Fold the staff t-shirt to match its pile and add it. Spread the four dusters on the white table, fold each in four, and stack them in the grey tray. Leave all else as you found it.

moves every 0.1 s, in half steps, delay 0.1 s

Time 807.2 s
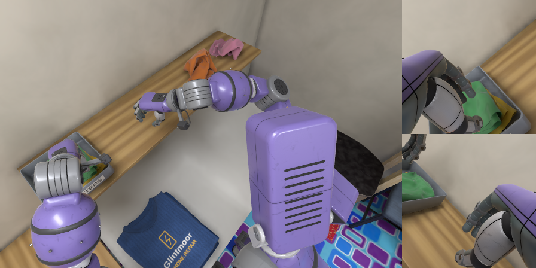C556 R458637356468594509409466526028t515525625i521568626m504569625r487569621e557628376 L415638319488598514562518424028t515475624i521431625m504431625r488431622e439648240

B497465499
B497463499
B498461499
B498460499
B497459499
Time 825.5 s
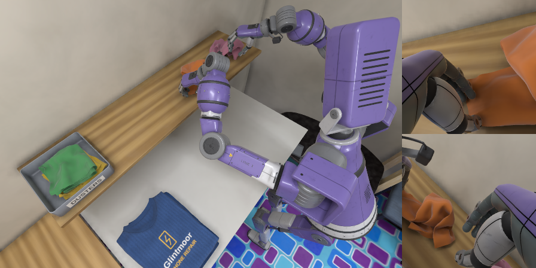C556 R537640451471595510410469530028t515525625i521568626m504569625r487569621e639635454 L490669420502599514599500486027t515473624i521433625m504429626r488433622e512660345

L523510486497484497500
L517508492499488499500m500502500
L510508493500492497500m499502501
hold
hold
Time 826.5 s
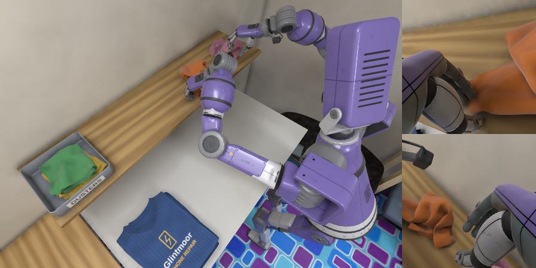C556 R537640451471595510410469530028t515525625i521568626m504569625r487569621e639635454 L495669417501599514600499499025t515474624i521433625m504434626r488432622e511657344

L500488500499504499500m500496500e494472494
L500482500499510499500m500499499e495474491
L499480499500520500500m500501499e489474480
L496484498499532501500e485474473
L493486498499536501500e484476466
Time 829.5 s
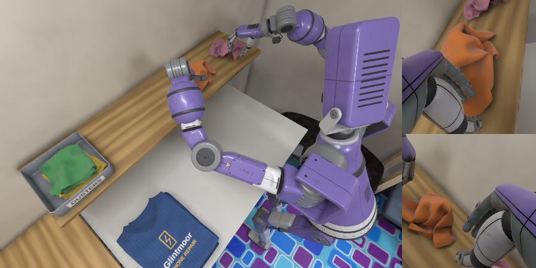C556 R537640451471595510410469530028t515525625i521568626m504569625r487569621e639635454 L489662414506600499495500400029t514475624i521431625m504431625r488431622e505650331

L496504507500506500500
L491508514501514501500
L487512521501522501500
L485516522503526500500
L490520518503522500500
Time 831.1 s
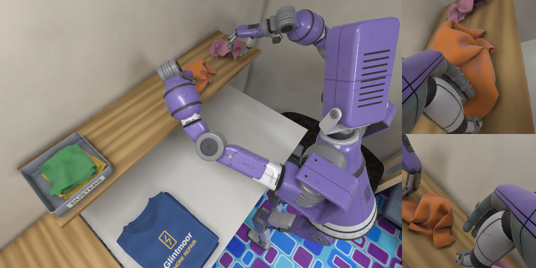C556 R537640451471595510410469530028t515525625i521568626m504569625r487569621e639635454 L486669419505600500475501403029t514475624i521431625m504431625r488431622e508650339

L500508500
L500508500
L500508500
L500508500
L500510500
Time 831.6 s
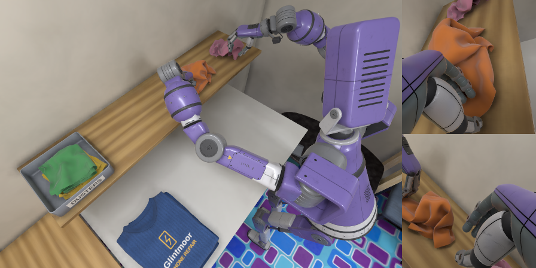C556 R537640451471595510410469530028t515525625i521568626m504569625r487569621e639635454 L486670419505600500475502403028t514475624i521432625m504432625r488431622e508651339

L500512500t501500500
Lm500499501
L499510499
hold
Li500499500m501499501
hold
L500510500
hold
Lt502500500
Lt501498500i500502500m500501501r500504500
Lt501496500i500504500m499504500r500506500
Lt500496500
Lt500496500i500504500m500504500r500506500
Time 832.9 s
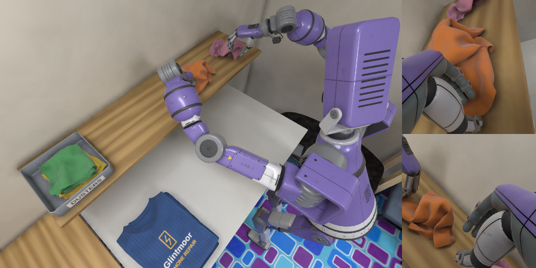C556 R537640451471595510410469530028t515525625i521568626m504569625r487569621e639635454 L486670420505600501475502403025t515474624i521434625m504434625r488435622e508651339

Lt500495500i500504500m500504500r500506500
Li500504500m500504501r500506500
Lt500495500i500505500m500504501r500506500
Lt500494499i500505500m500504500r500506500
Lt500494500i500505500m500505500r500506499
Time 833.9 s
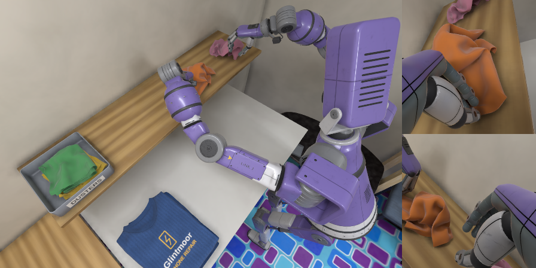C556 R537640451471595510410469530028t515525625i521568626m504569625r487569621e639635454 L486670420505600500475502403002t515464625i521447626m504447625r487452622e508651339

Lt500493499i500505499m500505500
Lt500496499i500505499m500499500
Lt501488496i499505498m500503499
Lt503471488i498515494m501508496
Lt505458477i497523488m501513494
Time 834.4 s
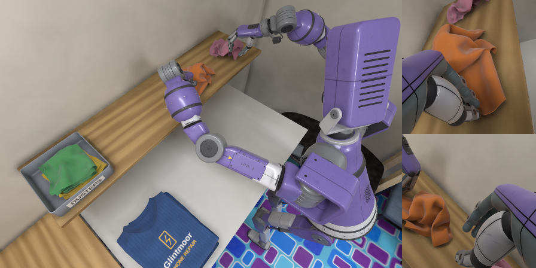C556 R537640451471595510410469530028t515525625i521568626m504569625r487569621e639635454 L486670420505600500475502403000t515463625i521449626m504449625r487453622e508651339

Lt506455473i497526486m501514493
hold
hold
Lt506456473
L499510499
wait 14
L499498499
L497494497
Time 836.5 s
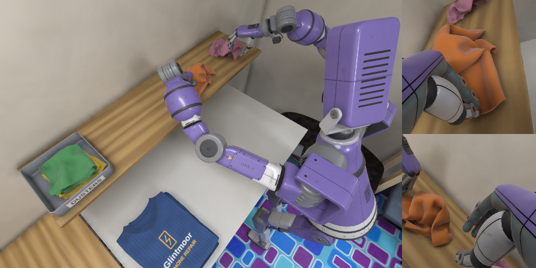C556 R537640451471595510410469530028t515525625i521568626m504569625r487569621e639635454 L486670419505600500475502403000t515460625i521450626m507450625r487453622e508651339

L494484497m498514492
L494470494501496499500t508465478
L496458490504488499500
L495460483506480497500
L492458474506476497500t508466477
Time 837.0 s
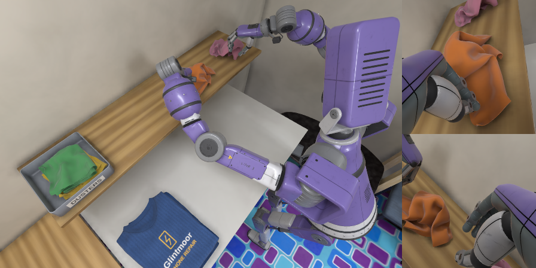C556 R537640451470595510410469530028t515525625i521568626m504569625r487569621e639635454 L485663418506600502481503402000t513451622i521454624m505450625r487453622e508649338

L491456467506476497500
L493452460506476497500t504489495i499506497m500505497r500496500
L493452457507476496500t504487495i499507497
L493458460504480496500t504487494
L494470470503486497500t503487493i499508496m499505497
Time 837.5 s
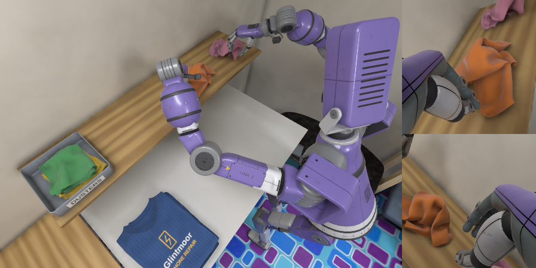C556 R537640451470595510410469530028t515525625i521568626m504569625r487569621e639635454 L483651409508599509503509400000t513451622i522452625m504449626r487450622e504648327

L496484484t502493496i499505498m499504498
Lt502496497i500503499m499502499
L500500500t501500499i500501500m500501500
Lt501504500i500499500m500500501
Lt500503501i500498501m500499501
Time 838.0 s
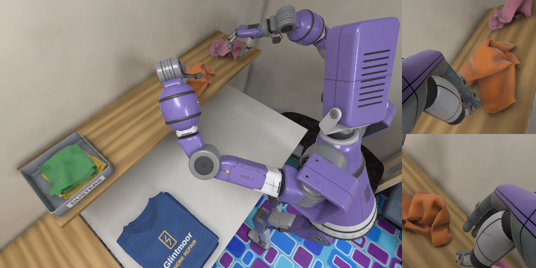C556 R537640451471595510410469530028t515525625i521568626m504569625r487569621e639635454 L482648406508599510507510401000t513453621i523452625m502449626r487449622e503647324

L500502500500498500500t500502500
L501502501500492500500t500506501i502493502m499495500r500496500
L503502503499484499500t500516502i502485503m499488502r500492500
L504502504497474500500t500521501i503480502m500483500r500487500
L504504507497466500500t501516501i501482501m501486500r501491499
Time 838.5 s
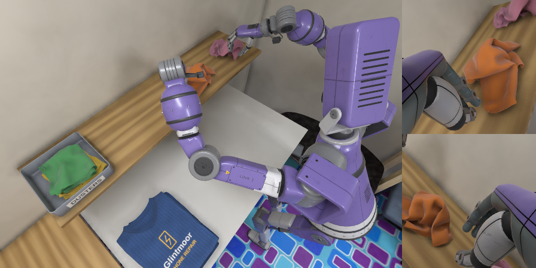C556 R537640451471595510410469530028t515525625i521568626m504569625r487569621e639635454 L482648406508599510515509402006t512464623i524445627m502441627r487444622e502648323

L504504507497462500500i499487500r500490500e497494489
L505506509497460500500t501503501i498496499
L505508509497460500500i498500498m501500499
L505512511497460500500t501500500r500498500
L504512510497462500500t501499500i499500499
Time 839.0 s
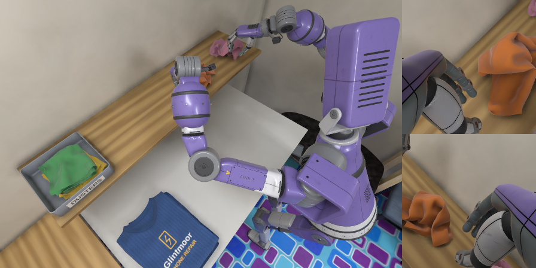C556 R537640451471595510410469530028t515525625i521568626m504569625r487569621e639635454 L484650408504599510548507412030t513476624i523431626m503431626r488432622e502647322

L504512510497462500500i499500500
L504514510497462500500t501499501
L504514513497462500500t501499501i499501500
L505516514497462500500
L504516513497460500500
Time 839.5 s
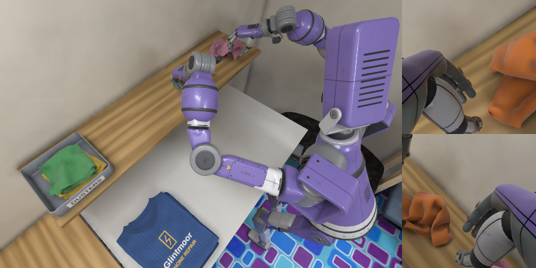C556 R537640451471595510410469530028t515525625i521568626m504569625r487569621e639635454 L484653411501600508575505433028t514475624i521432626m504431626r488431622e503646326

L504518513496460498500
L504518513496460498500
L505520514496462498500
L504522516499462499500
L500526517497462497500
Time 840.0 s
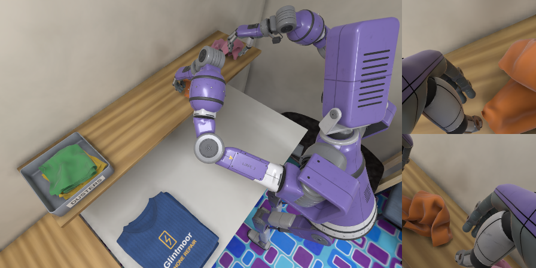C556 R537640451471595510410469530028t515525625i521568626m504569625r487569621e639635454 L485658414500600506593502463028t515475625i521432626m504431626r488431622e506646334

L500528517497462497500
L500524514499468499500
L500518511499478499500e512496522
L500510506499488499500
hold
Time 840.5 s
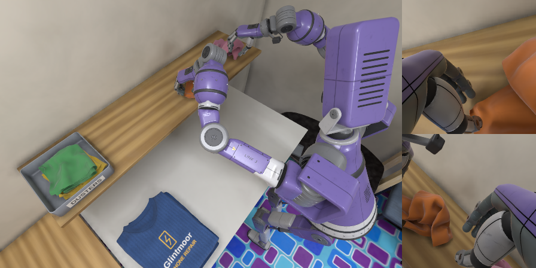C556 R537640451471595510410469530028t515525625i521568626m504569625r487569621e639635454 L485664418501600505599500490028t515475625i521432626m504431626r488431622e510646343

hold
hold
L499504501
L499510501
L497516503
L497518503
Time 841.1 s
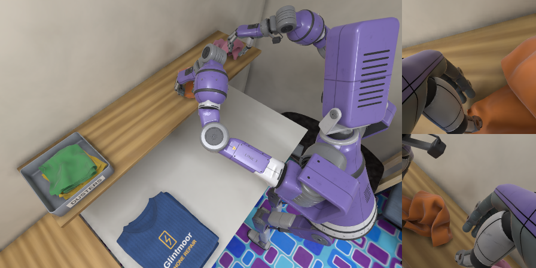C556 R537640451471595510410469530028t515525625i521568626m504569625r487569621e639635454 L485665418501600505600500490028t515475625i521432626m504431626r488431622e511646344

L497516503
L497514503
hold
hold
hold
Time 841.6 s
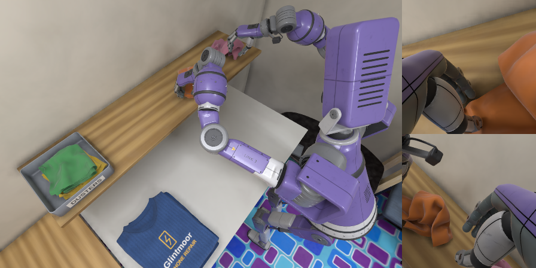C556 R537640451471595510410469530028t515525625i521568626m504569625r487569621e639635454 L485668419501600505600500490028t515475625i521432626m504431626r488431622e511648344

hold
L501504501
L501506501
L500508500
L500508500
L500510500
L500510500
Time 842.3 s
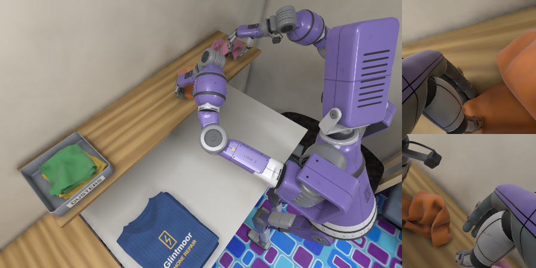C556 R537640451471595510410469530028t515525625i521568626m504569625r487569621e639635454 L485670419501600505600500490028t514475625i521432626m504431626r488431622e510649343

Lm501501500
L500510500500500500500t501501500
hold
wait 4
Lt500496500i500506500m500505500r500505500
hold
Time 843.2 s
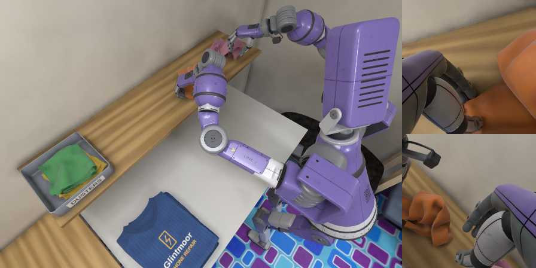C556 R537640451471595510410469530028t515525625i521568626m504569625r487569621e639635454 L485670419501600505600500490027t515475624i521432626m504432625r488431622e510649343

Lt500495500i500506500m500505500r500505500
Lt500495500i500506500m499505500r500505500
Lt500495500i500506500m499505500r500505500
Lt500495500i500506500m500505500r500505500
Lt501494500i500507500m500505500r500505500
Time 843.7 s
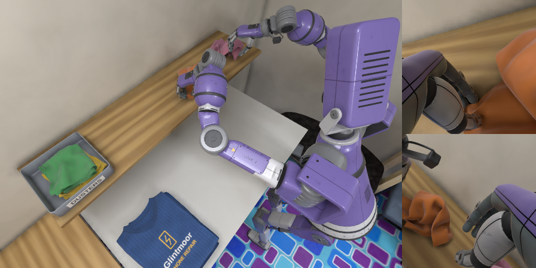C556 R537640451470595510410469530028t515525625i521568626m504569625r487569621e639635454 L485670419501600505600500490015t514471625i521442626m504440625r488440622e510649343

Lt501493500i500507500m500505500r500505500
Lt500498500i500507499m500505500r500505500
L496510501i500507498m500506500r500505500
Lm500506499r500505500
Lm500506499r500506500
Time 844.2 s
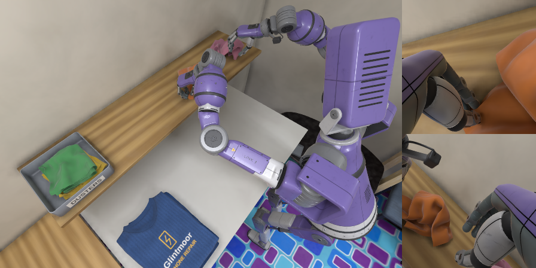C556 R537640451471595510410469530028t515525625i521568626m504569625r487569621e639635454 L485670419501600505600500490003t515469625i521452625m504448626r488447622e510649343

Lt501488497i499503499m500502499r500505500
Lt503472490i498513495m501505497
Lt506458479i497521488m501509494
Lt507457476i497525486m501511494
hold
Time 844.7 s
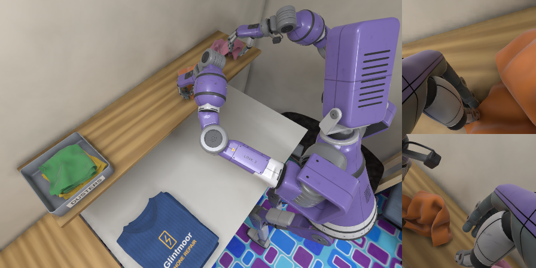C556 R537640451471595510410469530028t515525625i521568626m504569625r487569621e639635454 L485670419501600505600500490000t514463624i521452625m503452624r488453622e510649343

Lm502511494
Lt507461477i496527485m501513493
L500510500t507461477
Lm501515492
Lt509461477i496524486m502515492
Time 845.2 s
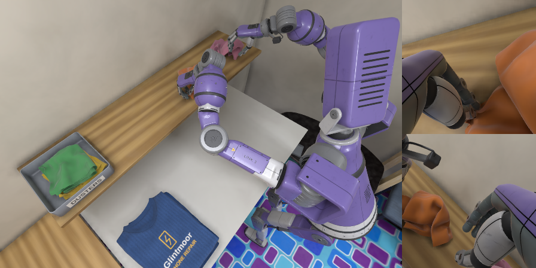C556 R537640451471595510410469530028t515525625i521568626m504569625r487569621e639635454 L485670419500600505600500490000t512460623i521454624m503450625r488453622e510649343

hold
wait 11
L499500501
L499496499
L497486497
L497476494501502501500
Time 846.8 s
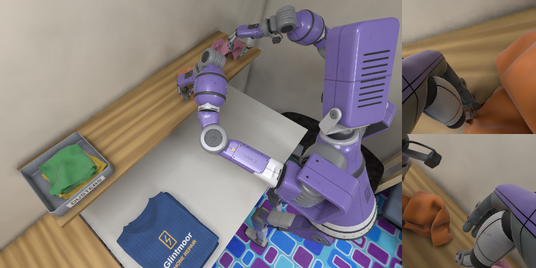C556 R537640451471595510410469530028t515525625i521568626m504569625r487569621e639635454 L485670419501600505600500490000t512459623i521454624m504449626r488453622e510649343

L496468490503510503500
L492468483503520506500
L489466474504524507500
L489470471505522509500
L493480479503514506500
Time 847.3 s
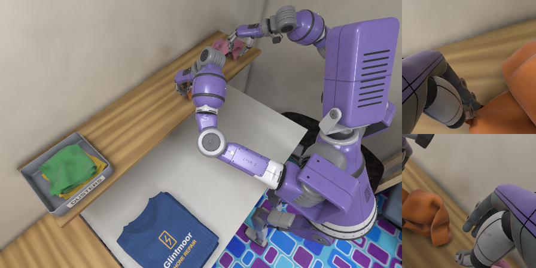C556 R537640451470595510410469530028t515525625i521568626m504569625r487569621e639635454 L483662415498600507598504479000t512459623i521454624m504449626r488453622e508647338

hold
hold
hold
hold
hold
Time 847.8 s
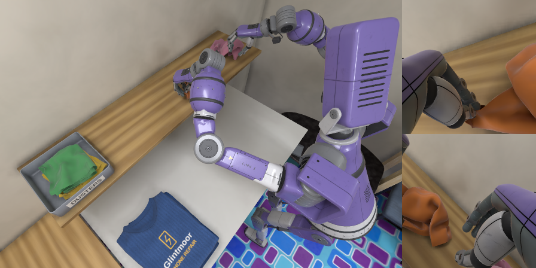C556 R537640451471595510410469530028t515525625i521568626m504569625r487569621e639635454 L482659413496600508596506473000t512459623i521454624m504449626r488453622e506647334

L496480487503510503500
L495462474504520504500
L494450464504524504500
L494454464504522504500
L492456466504522504500
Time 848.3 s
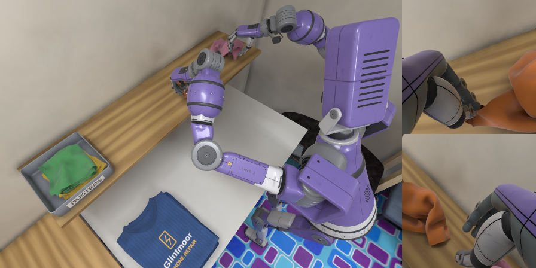C556 R537640451471595510410469530028t515525625i521568626m504569625r487569621e639635454 L481652408494599511592510461000t512459623i521454624m504449626r488453622e504645329

L491456464504524504500e490486452
L492458463504524504500
L493458460504522504500
L493458460503522503500
L490460460503522500500
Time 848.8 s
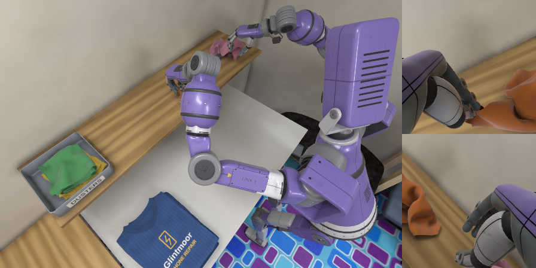C556 R537640451471595510410469530028t515525625i521568626m504569625r487569621e639635454 L479641398493598516581515444000t512459623i521454624m504449626r488453622e502643317

L491462459503522500500
L490462457503522500500
L492470466503518500500
L495478474503514500500
L496488487
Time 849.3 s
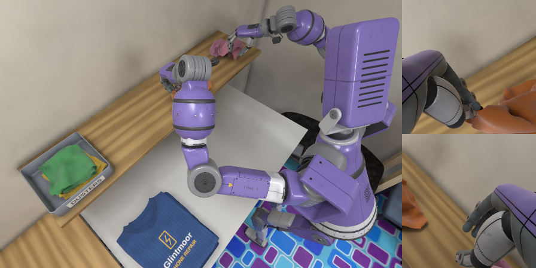C556 R537640451471595510410469530028t515525625i521568626m504569625r487569621e639635454 L477632389496598520570517431000t512459623i521454624m504449626r488453622e501641309

L499496496
hold
hold
hold
hold
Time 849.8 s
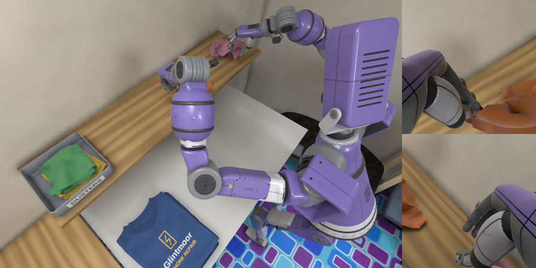C556 R537640451471595510410469530028t515525625i521568626m504569625r487569621e639635454 L477631388496598520569517430000t512458623i521454624m504449626r488453622e501641308

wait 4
B495504500
B486511500
B476519501
B468525501
B461530501
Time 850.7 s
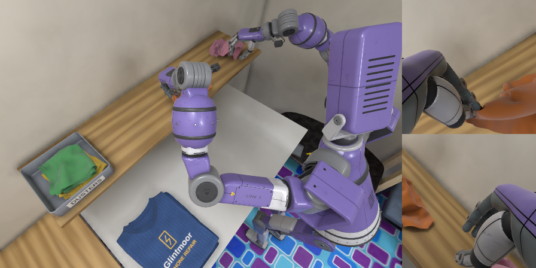C556 R538641444471595509410469530028t515525625i521568626m504569625r487569621e640635448 L478631380496598520569517430000t512458623i521454624m504449626r488453622e502641302

B458533501
B457534502
B459533502
B463529501
B470524501
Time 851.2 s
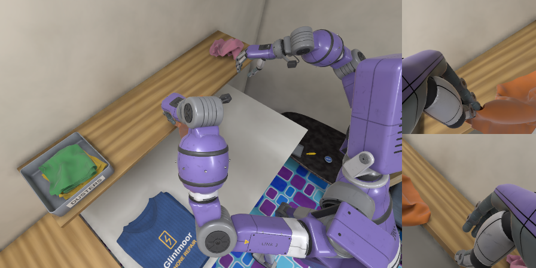C556 R543640415470595510410469529028t515525625i521568626m504569625r487569621e645635422 L483631351496598520569517430000t512458623i521454624m504449626r488453622e507641275

L500500506 B478517501
B488509500
hold
hold
hold
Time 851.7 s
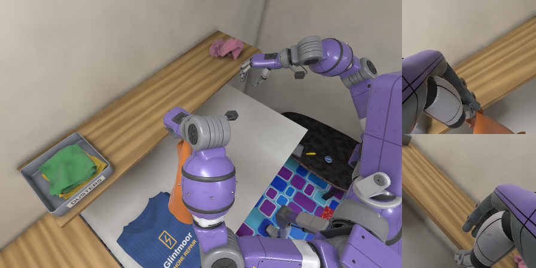C556 R545640405470595510410469529028t515525625i521568626m504569625r487569621e647635409 L485631341496598520569517430000t512458623i521454624m504449626r488453622e510641262

hold
hold
hold
hold
hold
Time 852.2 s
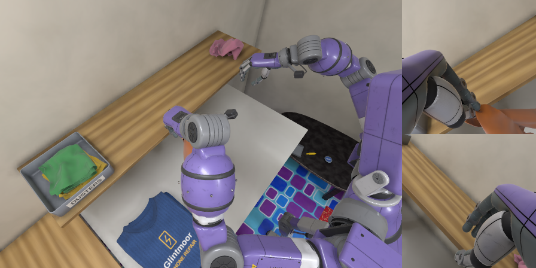C556 R545640406470595510409469529028t515525625i521568626m504569625r487569621e647635409 L485631342496598520569517430000t512458623i521454624m504449626r488453622e510641262

hold
hold
hold
hold
hold
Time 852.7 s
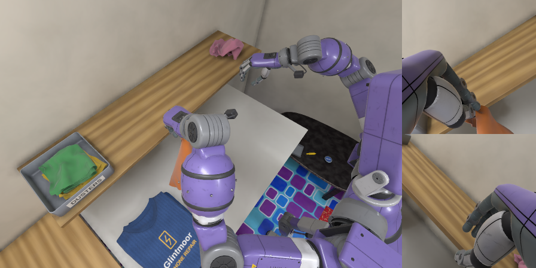C556 R545640406470595510409469529028t515525625i521568626m504569625r487569621e647635409 L485631342496598520569517430000t512458623i521454624m504449626r488453622e510641262

hold
hold
hold
hold
hold
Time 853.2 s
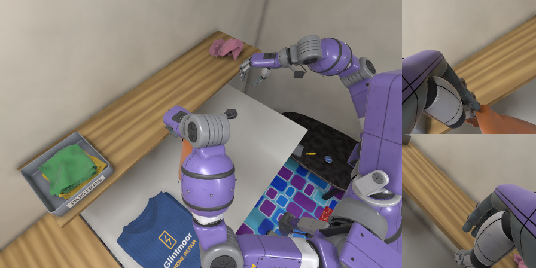C556 R545640406470595510409469529028t515525625i521568626m504569625r487569621e647635409 L485631342496598520569517430000t512458623i521454624m504449626r488453622e510641262

hold
hold
hold
hold
hold
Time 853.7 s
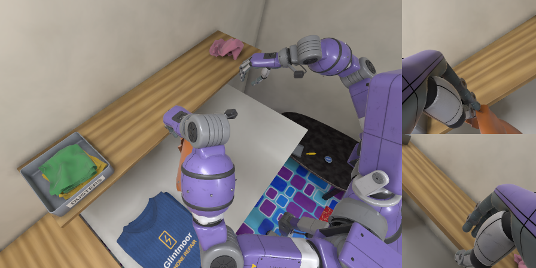C556 R545640406470595510409469529028t515525625i521568626m504569625r487569621e647635409 L485631342496598520569517430000t512458623i521454624m504449626r488453622e510641262

hold
hold
hold
hold
hold
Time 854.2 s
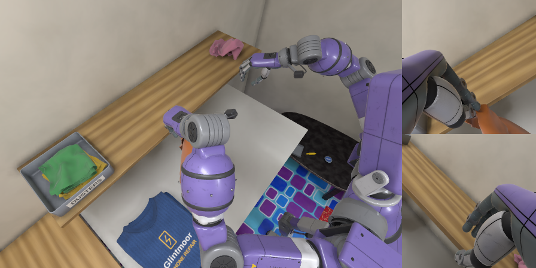C556 R545640406470595510409469529028t515525625i521568626m504569625r487569621e647635409 L485631342496598520569517430000t512458623i521454624m504449626r488453622e510641262

hold
hold
hold
hold
hold
